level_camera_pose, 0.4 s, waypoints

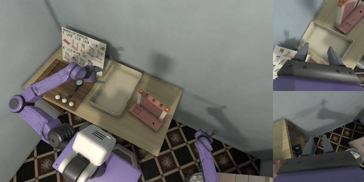R 503 1010 207, 45 71 55, 77 1 -64, 30. L -184 823 510, 52 78 34, -2 41 -91, 65. Base. Camera 1935, 4 89 45, 100 -4 0
R626752302545571555577501436030 L454706378552578534498541409065 B500500500

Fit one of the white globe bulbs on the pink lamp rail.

L420726374532590530479538410065
